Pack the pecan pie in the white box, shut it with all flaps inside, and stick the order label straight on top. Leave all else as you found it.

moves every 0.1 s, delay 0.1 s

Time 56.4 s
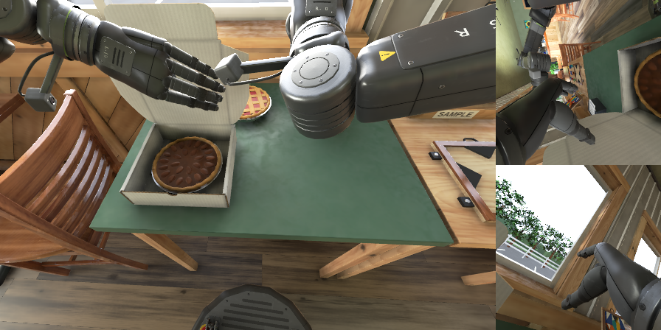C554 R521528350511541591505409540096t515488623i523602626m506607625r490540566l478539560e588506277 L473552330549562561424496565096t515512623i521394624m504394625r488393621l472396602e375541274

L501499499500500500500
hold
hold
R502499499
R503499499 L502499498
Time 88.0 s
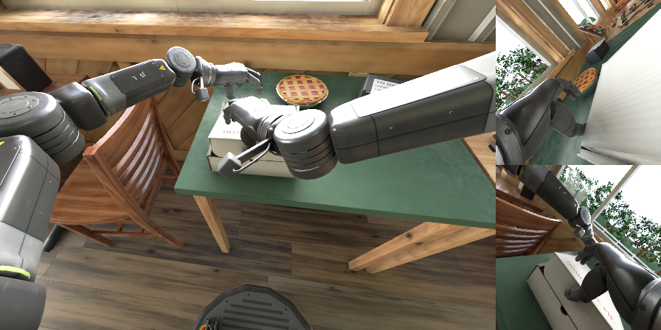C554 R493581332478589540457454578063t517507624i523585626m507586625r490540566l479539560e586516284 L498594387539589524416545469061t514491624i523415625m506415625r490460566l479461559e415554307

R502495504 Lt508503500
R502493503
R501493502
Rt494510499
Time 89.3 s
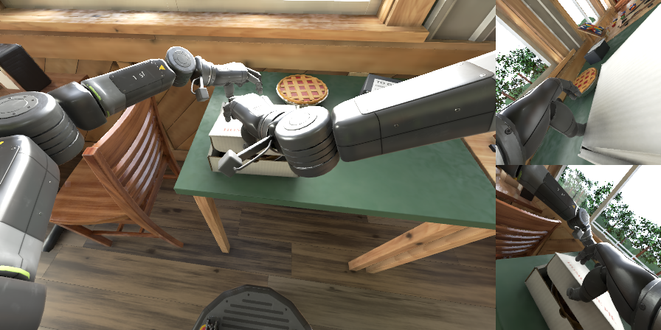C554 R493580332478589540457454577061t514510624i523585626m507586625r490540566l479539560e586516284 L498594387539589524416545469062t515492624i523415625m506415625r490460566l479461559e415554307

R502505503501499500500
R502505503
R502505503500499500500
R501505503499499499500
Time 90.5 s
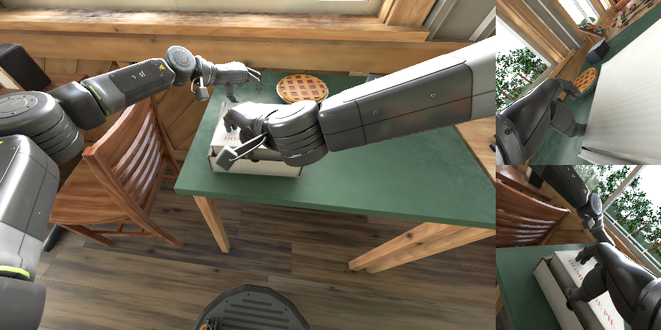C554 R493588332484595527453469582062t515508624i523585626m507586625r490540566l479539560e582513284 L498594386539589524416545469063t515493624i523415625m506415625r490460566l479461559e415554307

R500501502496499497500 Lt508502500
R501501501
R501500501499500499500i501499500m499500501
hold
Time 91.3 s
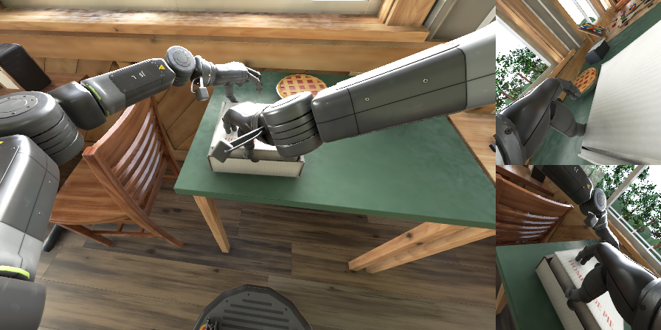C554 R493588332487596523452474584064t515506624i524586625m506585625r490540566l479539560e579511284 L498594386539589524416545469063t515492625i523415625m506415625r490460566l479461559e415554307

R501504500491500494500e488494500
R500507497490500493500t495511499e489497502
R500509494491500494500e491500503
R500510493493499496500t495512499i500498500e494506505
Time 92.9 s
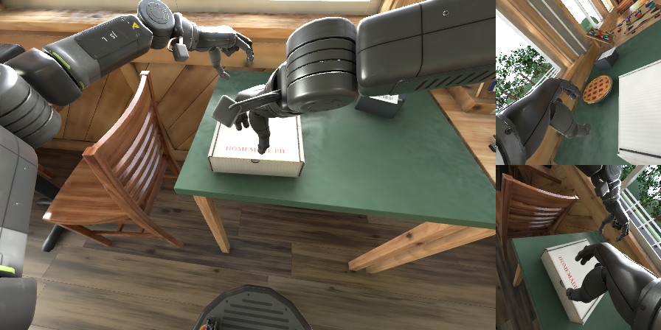C554 R501575323497600506451493587062t515508624i524586625m506585625r490540566l479539560e587505276 L491572389538589524416544469063t516492624i523415625m506415625r490460566l479461559e413543306

L500498499
hold
hold
hold
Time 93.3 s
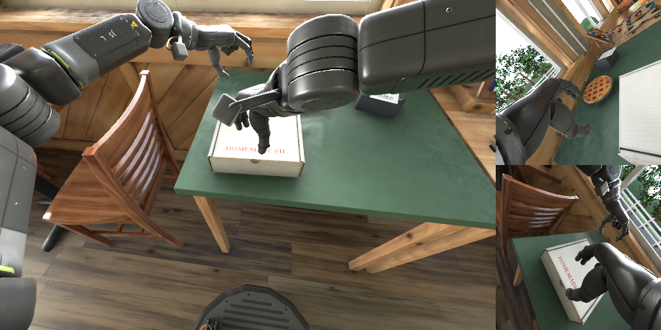C554 R501574323497600506451493587062t515508624i524586625m506585625r490540566l479539560e587505276 L491572389539589524416545469063t516492624i523415625m506415625r490460566l479461559e413543306

L502499498
hold
hold
hold
R507500502502501501500t500504500i499496500m500496500 L500499498
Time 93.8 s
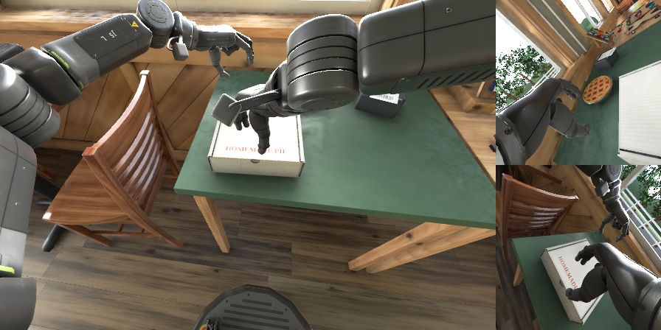C554 R501574323497600506451493587062t515508624i524586625m506585625r490540566l479539560e587505276 L492572389539589524416545469063t516492624i523415625m506415625r490460566l479461559e413543306

R515502506504503501500t500510500i499490500m500491500 L500499496
R529504512506506502500t500512500i500488500m500488500e520507493 L499500494
R541506518509509503500t500501500i500499500m500499500e529510489 L499500491
R551508523512511504500t501510498i500495499m500496499r500500499l500500499 L499501489501499500500
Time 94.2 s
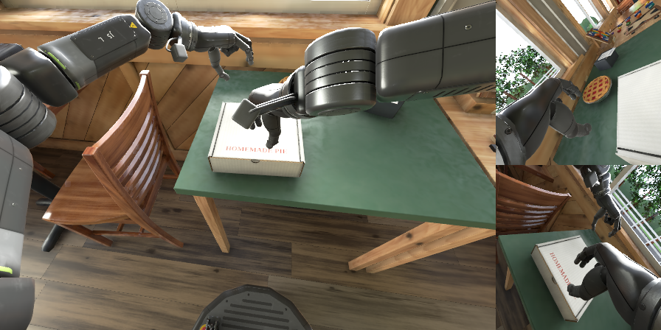C554 R509576327496599513456487589042t515518624i524575625m506575625r490540566l479539560e592506274 L491572388539589524416545469063t516492624i523415625m506415625r490460566l479461559e412542305

R555509525514512505500t500501500i500498500m500498500r500500501l500499500 L499500487
R556510526515512504500t500503500i500496500m500496500r500500501l500500501 L498501487
R557510527516513504500t500503500r500501500l500500501e536534486 L498501487501500500500
R557510527516513503500t501519496i499491499m500492498r500501498l500501498 L498501486
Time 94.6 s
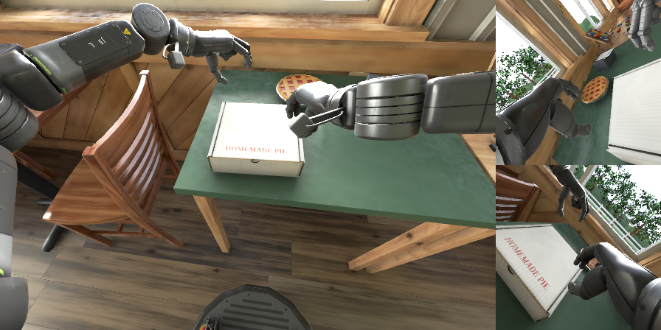C554 R530579339493594533472467590037t515520624i524573625m506573625r490540566l479539560e607516269 L490573383538589525417545468063t516492624i523415625m506415625r490460566l479461559e406542303

R555510526516512503500t500501500i500499500m500499500r500500499l500500499 L497500485
R556510526517513503500t501509498i500494499m500494499r500500499l500500499 L497499485501499499500
R556510527518513504500t499491502i501503501m500503501r500500501l500500501e521539486 L497500485
R556509526519513504500m500502501e515535488 L498501485
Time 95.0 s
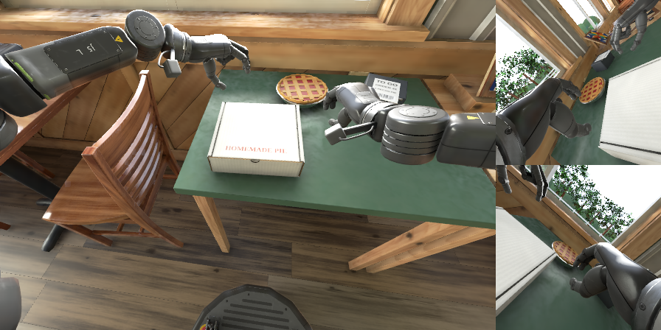C554 R554584351497584554491445583022t516530623i523568625m506568624r490540565l478539559e620532262 L489573377539588527417546468063t516492624i523415625m506415625r490460566l479461559e401541300

R556509525519514503500e511533491 L498500485501499500500
R556510525519515503500e507532495 L497500485
R555510524519514503500e503531498 L497500486501499500500
R552509521519514503500e500527501 L497500487502499499500
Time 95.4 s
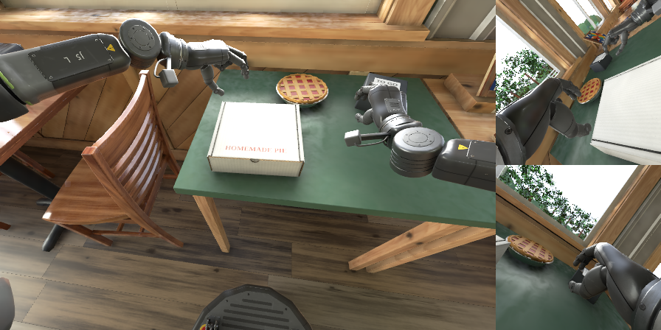C554 R577587362505567574510426566033t515523624i524571626m506571625r490540566l478539559e625545258 L488574372539588528418546468063t516492624i523415625m506415625r490460566l479461559e396539296

R545508517517512503500e497523505 L498500487
R532506513513509503500e495516508 L497500490501499500500
R521503508508506502500e496510506 L498499494
R510500503e497505504
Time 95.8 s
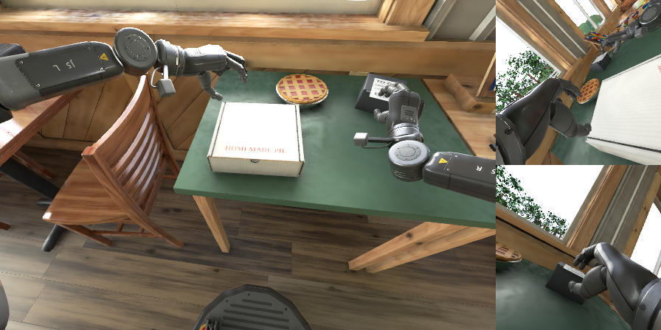C554 R594591370515551585522415547033t515522624i524571626m506571625r490541566l478539560e625555259 L487574368538587531418547467063t516492624i523415625m506415625r490460566l479461559e393538293

R503499500501502500500
hold
R499499499
hold
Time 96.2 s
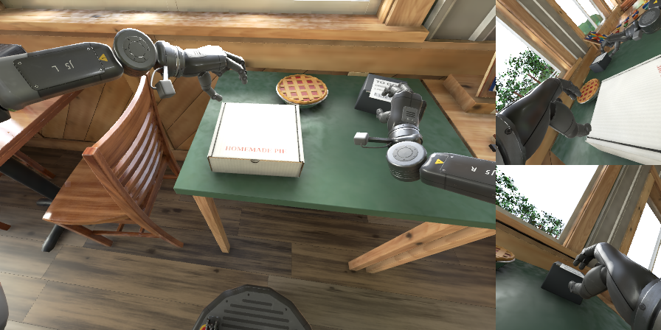C554 R596591370517549585523414545033t515522624i524571626m506571625r490541566l478539560e624556260 L487574367538587530418547467063t516492624i523415625m506415625r490460566l479461559e392538293

hold
hold
L499499499
L498499499
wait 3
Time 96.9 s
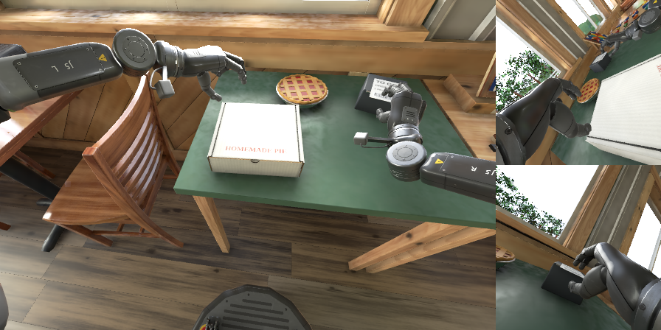C554 R596591370517549585523414545033t515522624i524571626m506571625r490541566l478539560e624556260 L487574368538587530418547467063t516492624i523415625m506415625r490460566l479461559e392538293

R502499503t500506500i500494500m500495500 L500499499
R504499508
R507499513i500493500m500495500
R507499515t500504500i500494500m500495500
R507499513t500504500i500494500m500495500
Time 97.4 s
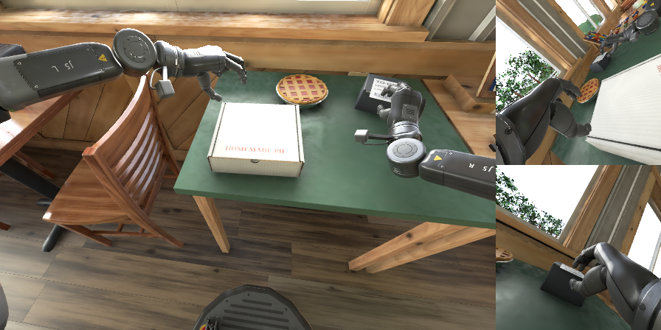C554 R598591374517549585523414545023t515528624i524565626m506566625r490541566l478539560e623556261 L487575368538587530418547467063t516492624i523415625m506415625r490460566l479461559e392538293

R505499509t500504500i500493500m500495500
R503499505t500504500i500493500m500495500
Rt500504500i499493499m500495500
R500497499t500504500i499494499m500495500
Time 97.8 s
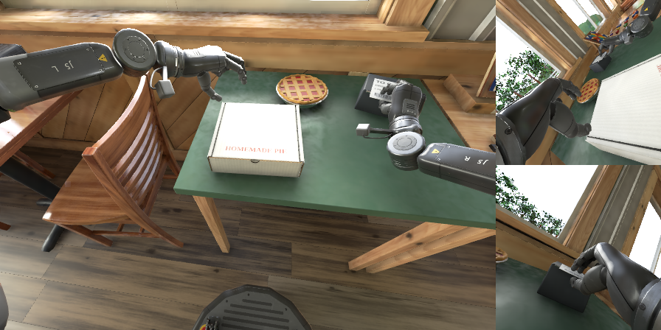C554 R600591378517549585523414545011t515532624i524557626m506560625r490541566l478539560e622557263 L487575367538587530418547467063t516492624i523415625m506415625r490460566l479461559e392538293

R500495499t500505500m500495500
R501491500t500505500m500495500
R501489500t500505500i500499500m500495500
R501488501t500505500e500493501
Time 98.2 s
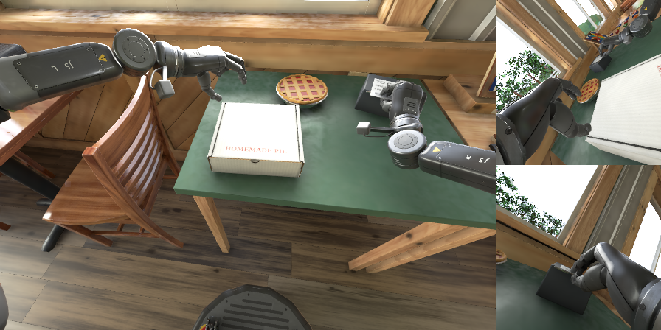C554 R600590378517550585523414545000t515537625i524552625m506554626r490541566l478539560e622557263 L487574367538587530418547467063t516492624i523415625m506415625r490460566l479461559e392538293

R500488501t500503499i500498499m500499499e500493501
R500486501t501508497i499496499m500498498r500500498l501500499e500494500
R501485502t501509496i499495498m500497497r500500497l501500497e500494500
R502484504t501509497i499495498m500495498e500493500
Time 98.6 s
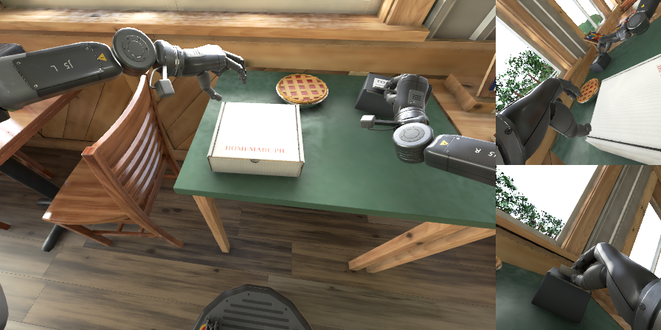C554 R601585379517549585523414545000t515539625i524552626m506552625r490541565l479539559e623554262 L487574367538587530418547467063t516492624i523415625m506415625r490460566l479461559e392538293

R503483505r500500497l500500497e499494502
R504480507i499496499r500500497e499492501
R504478507l500500498e499491501
R504474507r500500497l501501498e499490501
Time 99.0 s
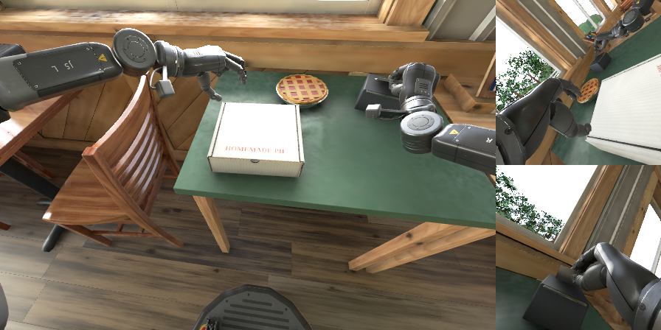C554 R602579382517550585523414545000t515539624i524551625m507551625r490540561l479540556e623551263 L487575368538587530418547467063t516492624i523415625m506415625r490460566l479461559e392538293

R503472506l501501498e499489501
R502474504e499490501
R501481502r500501498l500501498e499493501
R500490500e499497501
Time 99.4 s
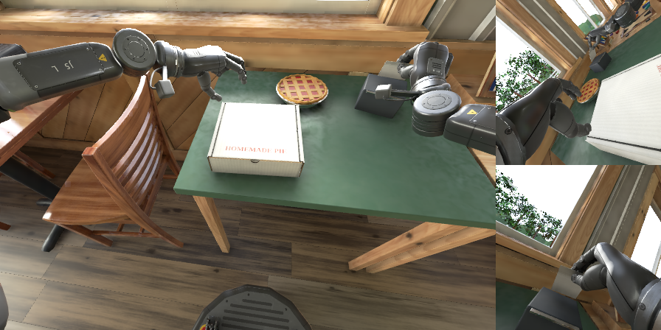C554 R603568384517549585523414545000t515539624i524550625m507551625r490540559l479540553e622547263 L487574367538587530418547467063t516492624i523415625m506415625r490460566l479461559e392538293

R500495500e499499501
Rr499501499l500500499e499500501
hold
hold
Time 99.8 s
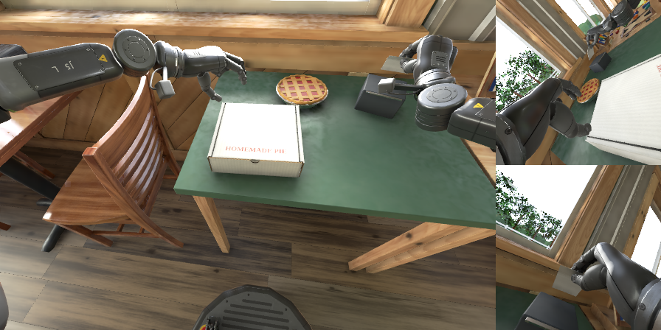C554 R604566385517550585523414545000t515539624i524550625m507551625r490541557l479541552e622546263 L487575368538587530418547467063t516492624i523415625m506415625r490460566l479461559e392538293

R494499497501499500500
R487500495
R475501493501498500500
R463502491500497499500e495498507
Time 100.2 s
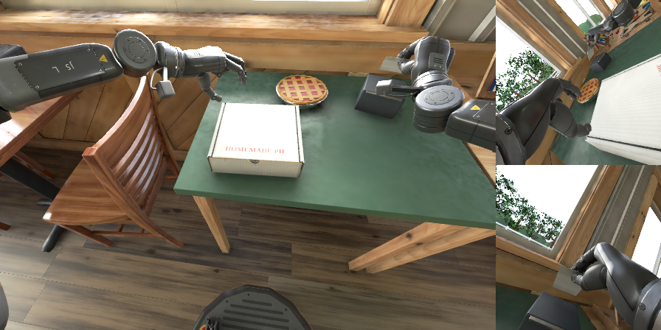C554 R601567384516549586523414545000t515539624i524550625m507551625r490542557l478541551e622546263 L487575368538587530418547467063t516492624i523415625m506415625r490460566l479461559e392538293

R450504487500496499500e492498511
R441504483501495500500e490500514
R437504481501495500500e488502516
R437503479500494500500e486502517
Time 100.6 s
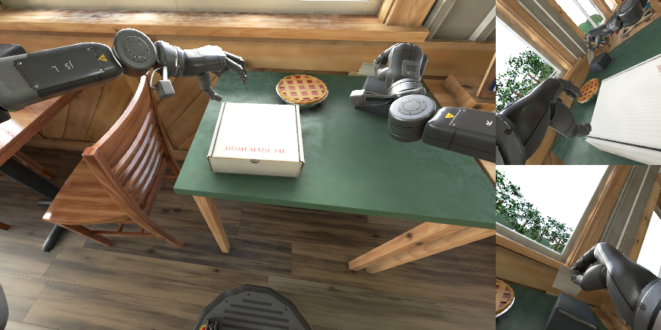C554 R583568379512548587520413545000t515539624i524550625m507551625r490542557l478541551e620546266 L487574367538587530418547467063t516492624i523415625m506415625r490460566l479461559e392538293

R438502478500494500500i499496498r500501499e484501518
R439502477500493500500e482502519
R439503475500492501500r500501500e480503520
R440502474499492501500e479503520
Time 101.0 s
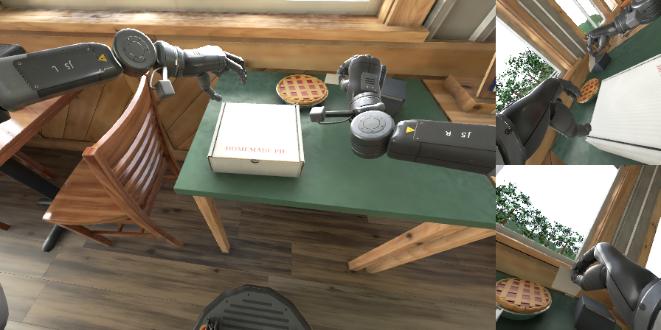C554 R557570371504548588516413547000t515539624i524550625m507551625r490542556l478541551e614547274 L487575368538587530418547467063t516492624i523415625m506415625r490460566l479461559e392538293

R441501473499491501500e477503520
R442500473500491501500e476503520
R442500472500491501500e473504520
R444501472500491502500e472505519
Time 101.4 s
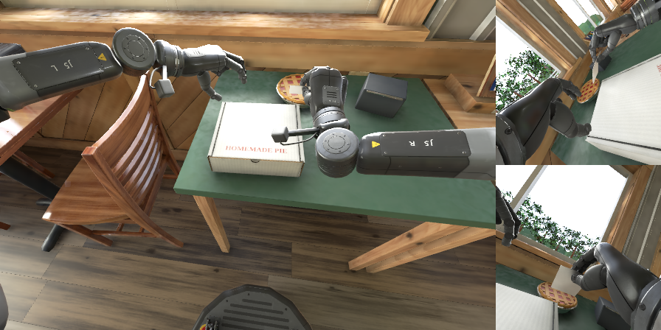C554 R532570360493549587511414549000t515539624i524550625m507551625r490543556l478541551e605547281 L487574367538587530418547467063t516492624i523415625m506415625r490460566l479461559e392538293

R451500474500491502500e475505516
R460500478500492501500e478505513
R474500485500495501500e485503509
R484499490500497501500
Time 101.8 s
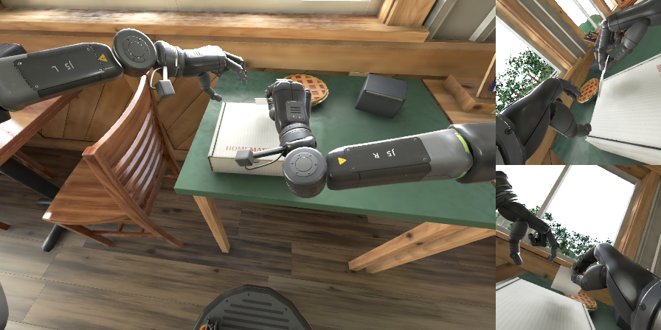C554 R511571350482548586507414550000t515539624i524550625m507551625r490543556l478541551e594549289 L487575367538587530418547467063t516492624i523415625m506415625r490460566l479461559e393538293

R493499495500498500500
hold
R501499499
hold
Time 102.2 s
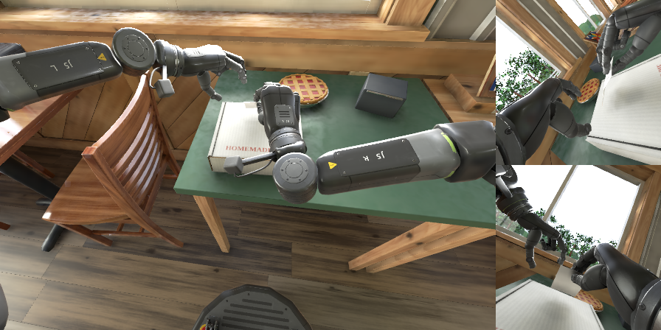C554 R506571347479549585506414551000t515539624i524550625m507551625r490543556l478541551e592550290 L487574367538587530418547467063t516492624i523415625m506415625r490460566l479461559e393538293

hold
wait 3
R502499499
hold
R501499499
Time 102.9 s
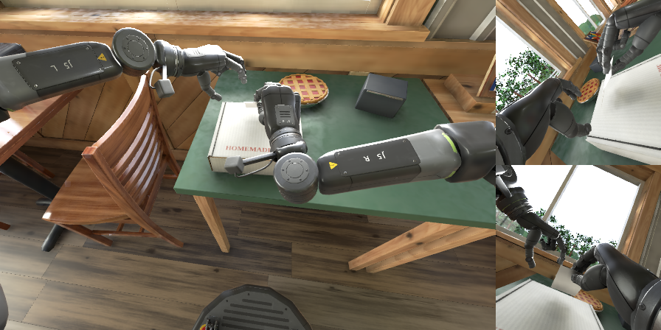C554 R506571347479548585506414551000t515539624i524550625m507551625r490543556l478541551e592550290 L487574367538587530418547467063t516492624i523415625m506415625r490460566l479461559e393538293

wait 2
R500497498500501500500
R500496498
R500499498500501500500 L503499498
R500504498501501500500 L505499498
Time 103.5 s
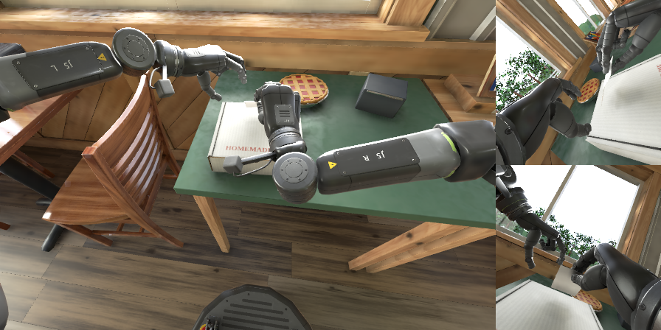C554 R506571347480549585506414551000t515539624i524550625m507551625r490543556l478541551e591550290 L487574367538587530418547467063t516492624i523415625m506415625r490460566l479461559e393538293

R501509498 L507500498
R501512497500501500500 L509501498
R500514494e497507501 L514502497
R500514491t502509497i498495498e496507501 L518503496
